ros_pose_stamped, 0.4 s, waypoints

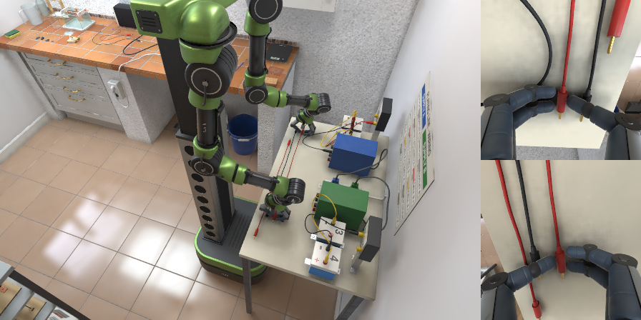R 272 -181 -1, 2 0 -100, 100 1 2, 13, tips 0 -15 128, 12 15 131, -12 15 130. L 266 356 -1, -1 0 -100, -100 1 1, 14, tips 0 16 128, 12 -16 130, -12 -15 130. Base. Camera 418 -863 1180, -26 60 -76, 94 35 -4
right_pose: {position: {x: 0.2717, y: -0.1812, z: -0.0007}, orientation: {x: 0.702, y: 0.712, z: 0.008, w: 0.005}}
right_gripper: {position: 0.0131}
right_thumb: {thumb_x: 0.0000, thumb_y: -0.0148, thumb_z: 0.1278}
right_index: {index_x: 0.0115, index_y: 0.0154, index_z: 0.1308}
right_middle: {middle_x: -0.0115, middle_y: 0.0154, middle_z: 0.1304}
left_pose: {position: {x: 0.2664, y: 0.3560, z: -0.0008}, orientation: {x: 0.703, y: -0.711, z: -0.003, w: 0.004}}
left_gripper: {position: 0.0145}
left_thumb: {thumb_x: 0.0000, thumb_y: 0.0161, thumb_z: 0.1281}
left_index: {index_x: 0.0115, index_y: -0.0156, index_z: 0.1304}
left_middle: {middle_x: -0.0115, middle_y: -0.0154, middle_z: 0.1302}
base: {forward: 0.0000, left: 0.0000, turn_left: 0.000}

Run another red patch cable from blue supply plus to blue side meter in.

right_pose: {position: {x: 0.2718, y: -0.1815, z: -0.0037}, orientation: {x: 0.702, y: 0.712, z: 0.009, w: 0.006}}
right_gripper: {position: 0.0055}
right_thumb: {thumb_x: 0.0000, thumb_y: -0.0118, thumb_z: 0.1297}
right_index: {index_x: 0.0115, index_y: 0.0104, index_z: 0.1308}
right_middle: {middle_x: -0.0115, middle_y: 0.0104, middle_z: 0.1304}
left_pose: {position: {x: 0.2670, y: 0.3555, z: -0.0044}, orientation: {x: 0.703, y: -0.712, z: -0.002, w: 0.003}}
left_gripper: {position: 0.0068}
left_thumb: {thumb_x: 0.0000, thumb_y: 0.0131, thumb_z: 0.1291}
left_index: {index_x: 0.0115, index_y: -0.0105, index_z: 0.1304}
left_middle: {middle_x: -0.0115, middle_y: -0.0104, middle_z: 0.1302}
base: {forward: 0.0003, left: 0.0003, turn_left: 0.000}
